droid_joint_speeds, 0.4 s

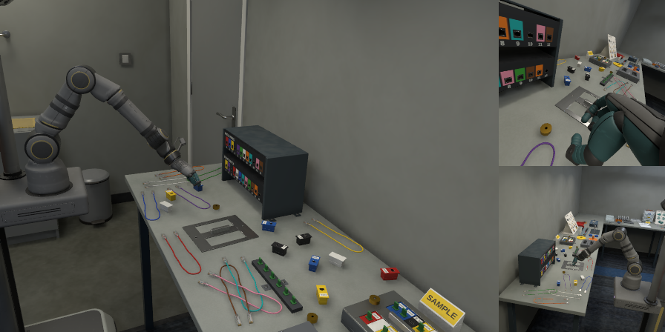R joints 5 26 -9 113 99 -21 -30, 543 -166 109, 46 9 -89, 19 -98 0, 12, tips 14 23 91, 14 57 91, 5 37 63. Torso joints 586. Base. Camera 112 -1432 706, 43 83 -36, 90 -44 5

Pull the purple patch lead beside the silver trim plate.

[0.08, 0.29, -0.12, -0.15, -0.56, 0.23, 0.42, 0.86, 0.000, 0.000, 0.000, 0.000, 0.000, 0.000, 0.000, 0.000, 0.000, 0.000, 0.000, 0.000, 0.000]
